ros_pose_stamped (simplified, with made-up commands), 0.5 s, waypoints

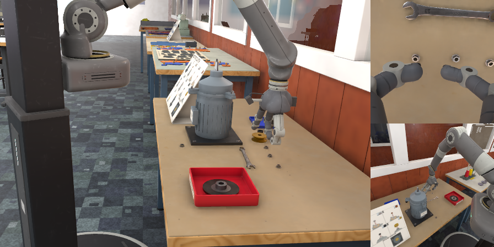R 568 -295 81, -1 0 -100, 53 84 0, 24, tips 0 -25 158, 30 120 161, 0 22 160, -30 124 157. Base. Camera -317 -1035 488, 55 77 -31, 82 -57 4
pose: {position: {x: 0.5675, y: -0.2947, z: 0.0814}, orientation: {x: -0.278, y: -0.960, z: 0.001, w: 0.005}}
gripper: {position: 0.0241}
thumb: {thumb_x: 0.0000, thumb_y: -0.0254, thumb_z: 0.1578}
index: {index_x: 0.0303, index_y: 0.1197, index_z: 0.1614}
middle: {middle_x: 0.0000, middle_y: 0.0219, middle_z: 0.1600}
ring: {ring_x: -0.0303, ring_y: 0.1245, ring_z: 0.1573}
base: {forward: 0.0000, left: 0.0000, turn_left: 0.000}

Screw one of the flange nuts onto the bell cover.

pose: {position: {x: 0.5673, y: -0.3365, z: 0.0466}, orientation: {x: -0.227, y: -0.974, z: 0.000, w: 0.003}}
gripper: {position: 0.0238}
thumb: {thumb_x: 0.0000, thumb_y: -0.0252, thumb_z: 0.1576}
index: {index_x: 0.0303, index_y: 0.1208, index_z: 0.1600}
middle: {middle_x: 0.0000, middle_y: 0.0226, middle_z: 0.1602}
ring: {ring_x: -0.0303, ring_y: 0.1246, ring_z: 0.1573}
